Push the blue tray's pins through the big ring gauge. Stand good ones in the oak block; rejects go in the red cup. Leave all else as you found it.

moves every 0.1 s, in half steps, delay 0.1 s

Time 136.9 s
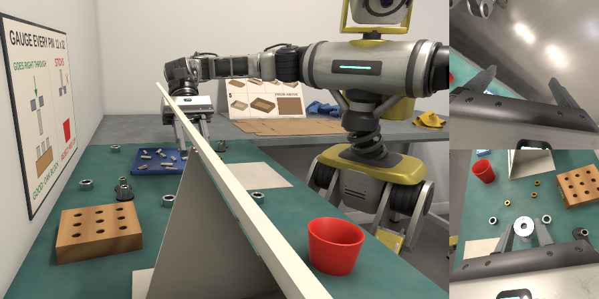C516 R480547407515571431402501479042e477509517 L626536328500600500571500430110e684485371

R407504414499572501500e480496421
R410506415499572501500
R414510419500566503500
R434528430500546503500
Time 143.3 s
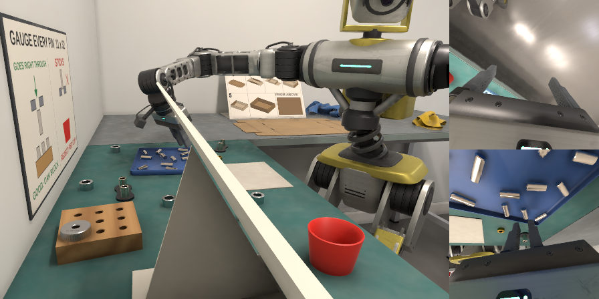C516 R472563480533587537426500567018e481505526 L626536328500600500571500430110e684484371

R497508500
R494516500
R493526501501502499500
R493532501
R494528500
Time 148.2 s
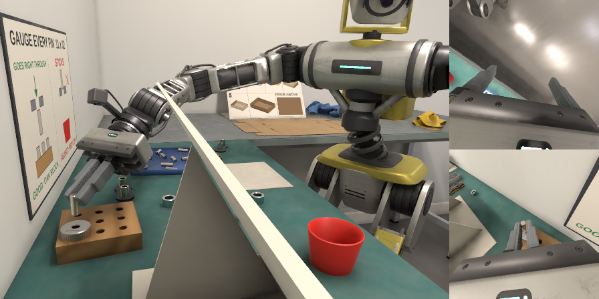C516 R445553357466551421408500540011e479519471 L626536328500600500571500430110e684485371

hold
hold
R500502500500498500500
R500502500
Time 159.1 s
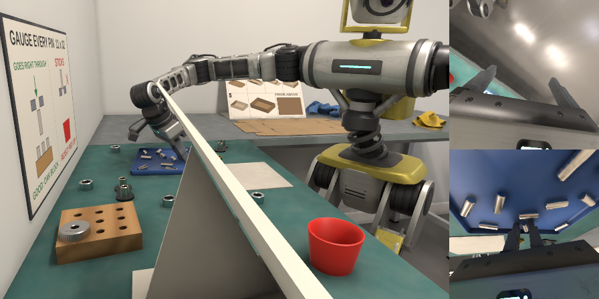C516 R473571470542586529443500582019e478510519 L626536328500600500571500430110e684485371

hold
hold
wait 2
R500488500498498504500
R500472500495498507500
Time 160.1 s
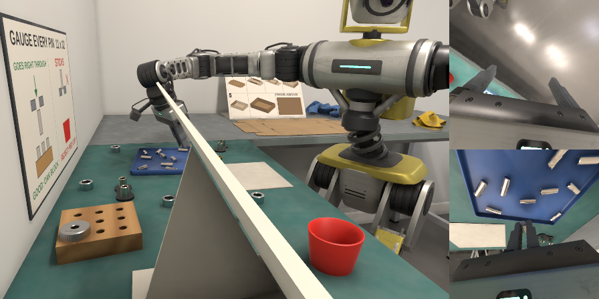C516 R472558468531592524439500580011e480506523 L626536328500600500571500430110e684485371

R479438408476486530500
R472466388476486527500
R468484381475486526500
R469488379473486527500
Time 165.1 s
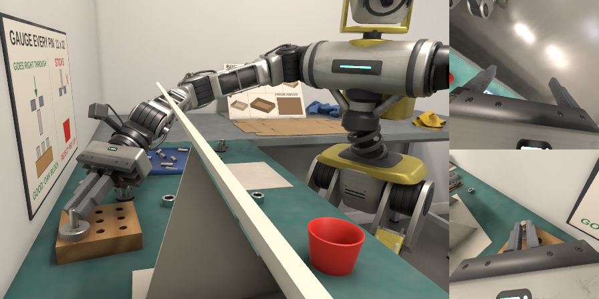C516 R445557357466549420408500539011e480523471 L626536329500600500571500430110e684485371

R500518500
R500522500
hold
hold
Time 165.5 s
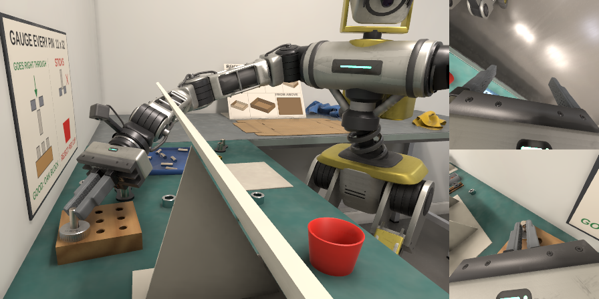C516 R445557357465548419408500539011e480523471 L626536329500600500571500430110e684485371

R499502499500500500500
hold
hold
hold
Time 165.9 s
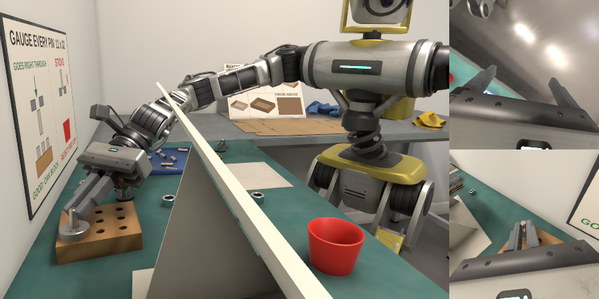C516 R445557357465547419408500539011e480523471 L626536328500600500571500430110e684485371

hold
hold
R501502501
R501500504
R501490504503498497500
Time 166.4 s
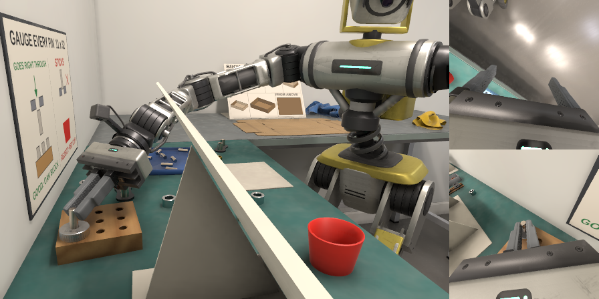C516 R445557357465547419408500539011e480524471 L626536328500600500571500430110e684485371

R503474503507498496500
R518452502510494496500
R543442509514488495500
R580456520516484494500
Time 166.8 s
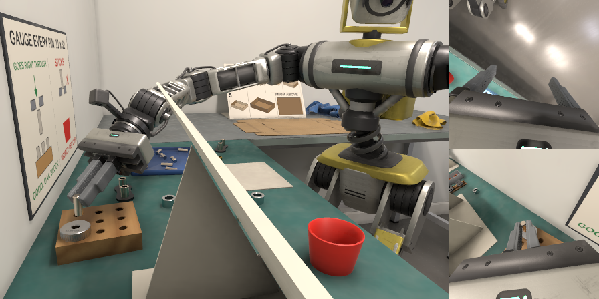C516 R449548358471554421406500535011e478517473 L626536328500600500571500430110e684485371

R612478528516482494500
R629490529517482495500e492482521
R632490530517482495500e494478511
R632492524517482495500
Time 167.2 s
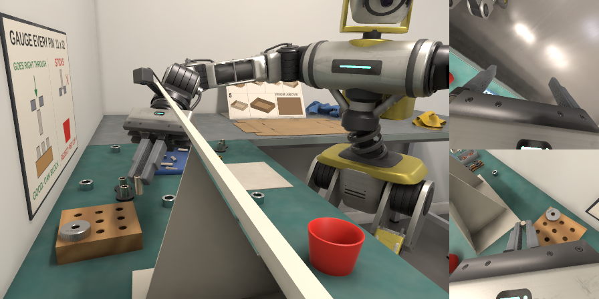C516 R475545364482564425403500523011e476513477 L626536328500600500571500430110e684485371

R632494513520484495500
R635494497520488495500
R635496486520492495500
R633500474519496497500
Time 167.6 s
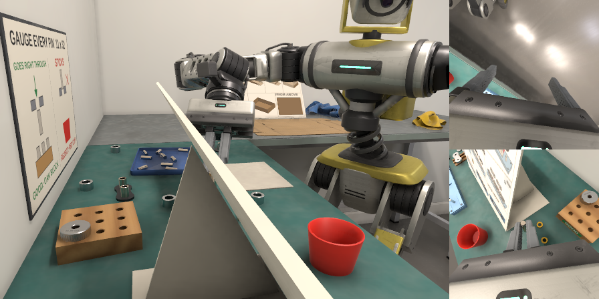C516 R500544366491574433401500514011e477510471 L626536328500600500571500430110e684485370

R629502464519500497500e551476395
R625502457520502498500
R620502454520502498500
R604512460516500497500
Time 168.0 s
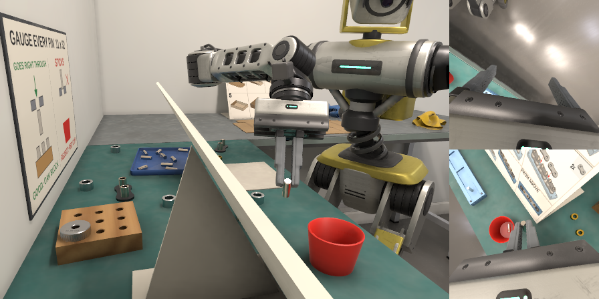C516 R527544358492583445401500514011e488506450 L626536328500600500571500430110e684485370

R582522469511500498500
R546528483
R516528494501502499500
R501520499
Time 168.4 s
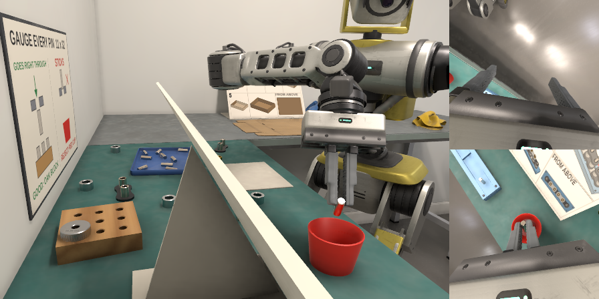C516 R542549352492587451401500515011e501506436 L626536328500600500571500430110e684485370

hold
hold
hold
R500512500
R499526499499498501500
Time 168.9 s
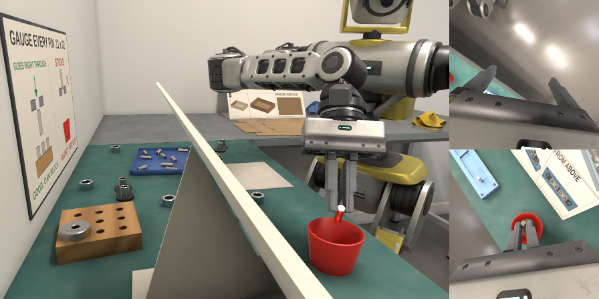C516 R542551352493587451401500515011e501508436 L626536328500600500571500430110e684485371

R499544499
R500552500
R500546500
R500534500
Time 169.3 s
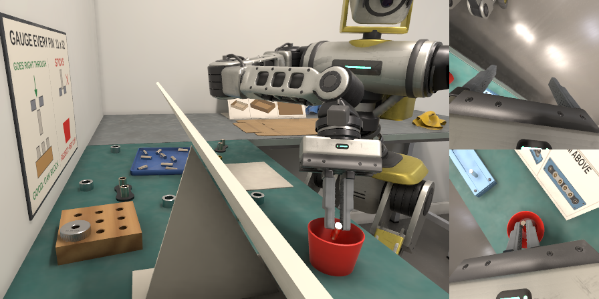C516 R542559352493587451401500514011e502512436 L626536328500600500571500430110e684485371

R500518500
hold
hold
hold
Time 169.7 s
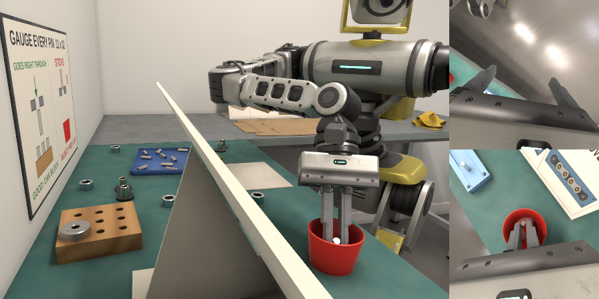C516 R542563352493587451401500514011e502514436 L626536328500600500571500430110e684485371

R500500500500500500515
R500500500500500500508
hold
hold
R500494500503500500500
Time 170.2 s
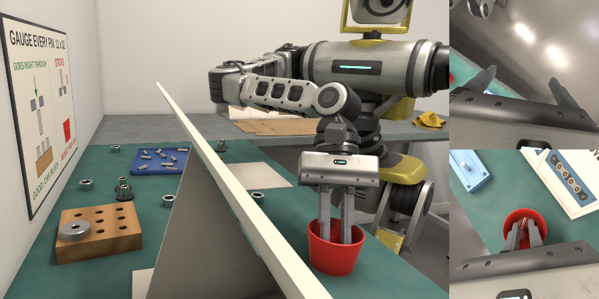C516 R542563352493587451401500514019e502514436 L626536328500600500571500430110e684485371

R500484500504498499500
R497464503510494499500
R492440510517490498500
R480436532523486498500
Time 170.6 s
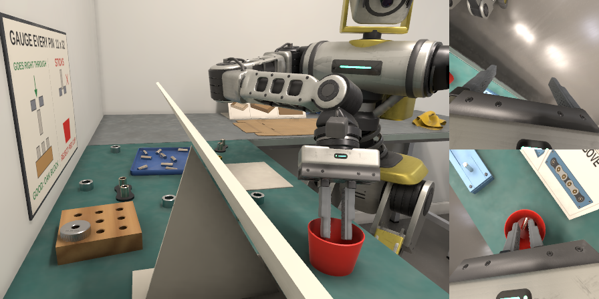C516 R541560352494589454401500512019e502512436 L626536328500600500571500430110e684485371

R457454566524484497500
R439474593523486498500
R432488604521488500500
R431494605523488501500
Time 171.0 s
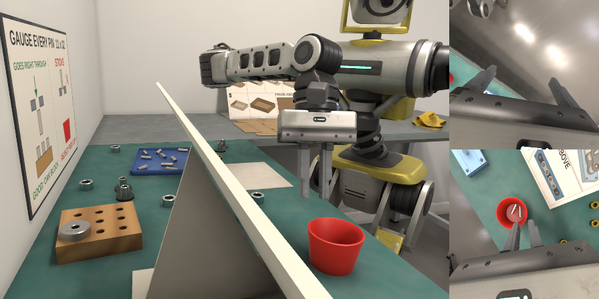C516 R531549367500595470400500501019e491505446 L626536328500600500571500430110e684485371

R431496605523486501500
R431496605523486501500
R431498605523488501500
R431498605524488503500
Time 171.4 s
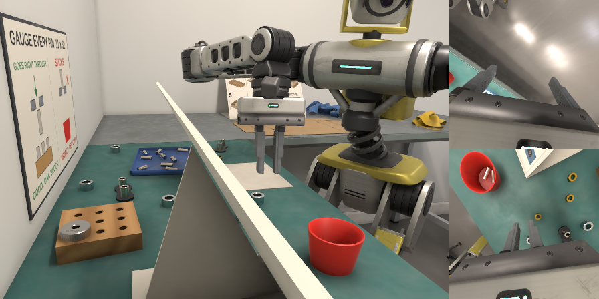C516 R519548387501599484400500492019e483504458 L626536328500600500571500430110e684485371

R429500607525486504500
R429502607525486504500
R431506605525486504500
R431506605525486504500e488486576
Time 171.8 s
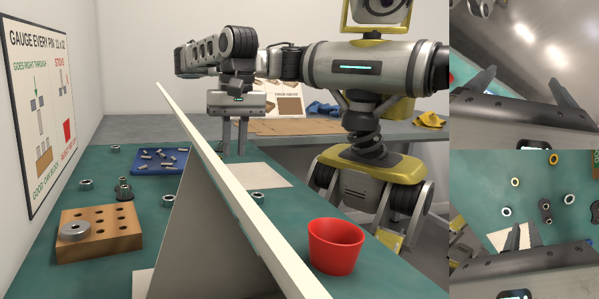C516 R502548412499600502402500481019e475503479 L626536328500600500571500430110e684485371

R431508605527486506500e490474576
R429508604526484508500e495468575
R429510604526484508500e501470567
R431510603526484508500e503472570
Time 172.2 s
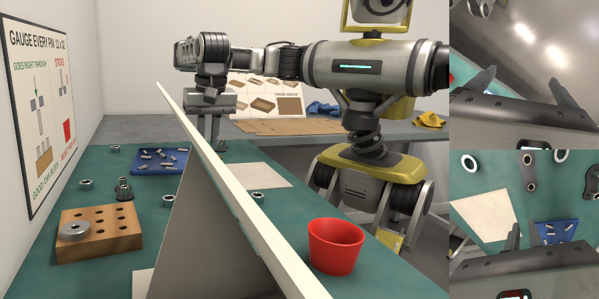C516 R487549434493598520405500469019e474496495 L626536328500600500571500430110e684485371

R432510604526484508500e507486564
R432510601526484511500e509486564
R432514601525484513500e512492562
R445524585521486511500e510506550
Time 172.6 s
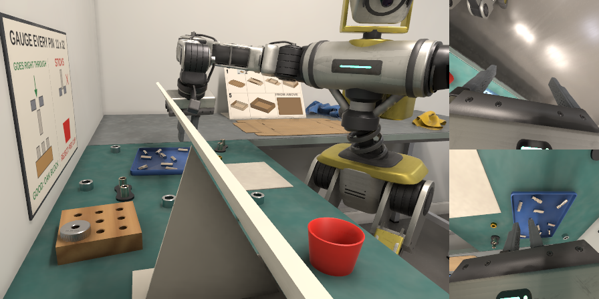C516 R472552456483591537409500458019e476494509 L626536328500600500571500430110e684485371

R462546559515492508500e505516533
R478554533510496505500
R491542511
R499524501
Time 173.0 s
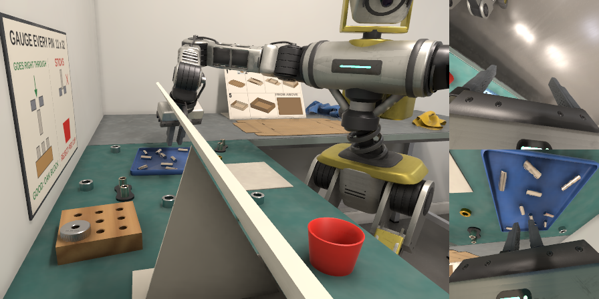C516 R465561468477586545412500453019e476497513 L626536328500600500571500430110e684485371

hold
R500502500
hold
hold
R501508499
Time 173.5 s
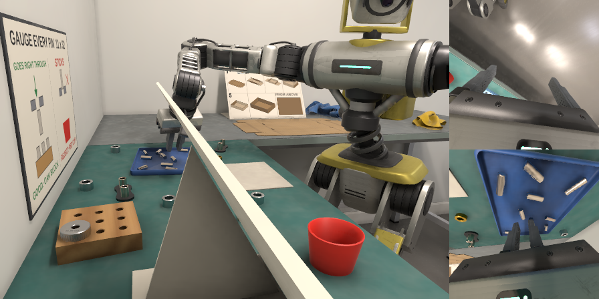C516 R465563468476586545412500453019e476497513 L626536328500600500571500430110e684485371

R502516496
R502526496500502500500
R503532497
R503530497500502500500
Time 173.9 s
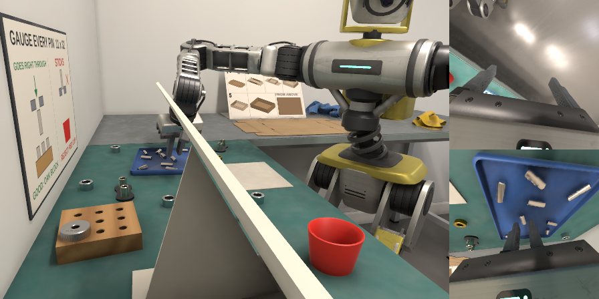C516 R465567467477586545411500454019e476498512 L626536328500600500571500430110e684485371

R501520499
R500510500
hold
hold
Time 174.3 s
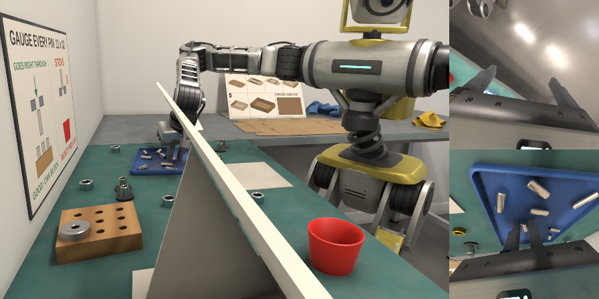C516 R465571467477586545411500455019e475500511 L626536328500600500571500430110e684485371

R500500500500500500482
hold
hold
hold
hold
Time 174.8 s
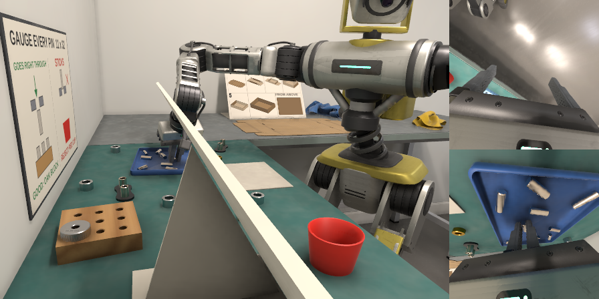C516 R465571467477586545411500455010e475500511 L626536328500600500571500430110e684485371

hold
R500488500496502498500
R500474500494504497500
R499450499489506494500
R496428493483510493500
